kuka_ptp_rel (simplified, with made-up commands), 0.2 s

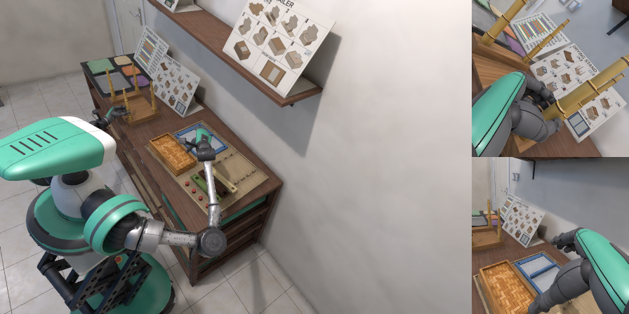R joints 69 54 -48 114 -99 44 -147, 531 -55 341, 11 64 -77, 84 36 41, 96, tips 15 -12 123, 21 106 124, 4 106 125, -13 107 122, -28 104 102. L joints 29 25 39 52 102 -41 -13, 610 578 114, 85 -53 -1, -53 -85 -5, 19, tips 15 -30 124, 21 -63 126, 3 -63 125, -13 -63 121, -27 -60 110. Torso joints 247. Base. Camera -117 -682 1191, 60 35 -72, 61 -78 12

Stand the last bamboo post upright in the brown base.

R: PTP_REL {A1 0.03, A2 -0.06, A3 -0.02, A4 -0.06, A5 -0.02, A6 0.03, A7 0.00}
L: PTP_REL {A1 0.07, A2 0.03, A3 -0.01, A4 -0.12, A5 0.01, A6 -0.02, A7 -0.06}
L: GRIP(17.0)
L: SET_thumb({thumb_x -0.2, thumb_y 17.8, thumb_z 5.0})
L: SET_index({index_x 0.6, index_y -10.8, index_z 3.0})
L: SET_middle({middle_x -0.6, middle_y -5.1, middle_z 1.2})
L: SET_ring({ring_x -0.2, ring_y -3.4, ring_z 0.8})
